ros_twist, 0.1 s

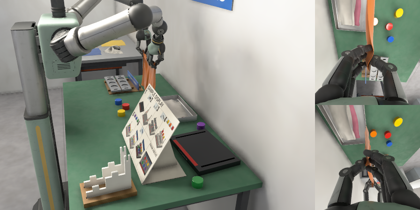R 520 -23 1126, 0 40 -92, -100 1 0, 0, tips 0 -6 146, 23 -1 145, 0 10 149, -23 -1 145. L 514 173 1131, 0 -9 -100, -100 -1 0, 0, tips 0 7 145, 23 2 145, 0 -8 149, -23 3 145. Base. Camera 85 -1527 1617, 26 87 -43, 96 -29 1

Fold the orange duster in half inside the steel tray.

right_twist: {linear: {x: 0.035, y: -0.108, z: -0.017}, angular: {x: -0.20, y: 0.02, z: 0.00}}
right_gripper: {position: 0.000}
right_thumb: {thumb_x: 0.000, thumb_y: 0.000, thumb_z: 0.000}
right_index: {index_x: 0.000, index_y: 0.000, index_z: 0.000}
right_middle: {middle_x: 0.000, middle_y: 0.000, middle_z: 0.000}
right_ring: {ring_x: 0.000, ring_y: 0.000, ring_z: 0.000}
left_twist: {linear: {x: 0.039, y: -0.106, z: -0.023}, angular: {x: 0.00, y: 0.00, z: 0.00}}
left_gripper: {position: 0.001}
left_thumb: {thumb_x: 0.000, thumb_y: 0.000, thumb_z: 0.000}
left_index: {index_x: 0.000, index_y: 0.000, index_z: 0.000}
left_middle: {middle_x: 0.000, middle_y: 0.000, middle_z: 0.000}
left_ring: {ring_x: 0.000, ring_y: 0.000, ring_z: 0.000}
cmd_vel: {linear: {x: 0.000, y: 0.000}, angular: {z: 0.00}}
